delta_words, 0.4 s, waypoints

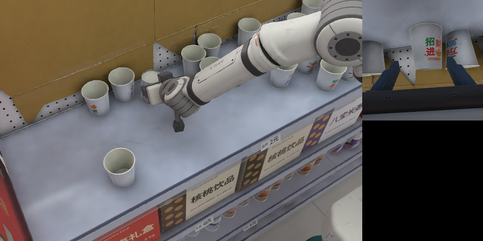R -62 749 736, -30 58 75, -93 0 -37, 82. Camera 833, 0 78 63, 100 0 0

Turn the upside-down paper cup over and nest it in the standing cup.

R left 26 down 51 away 37 ccw 19
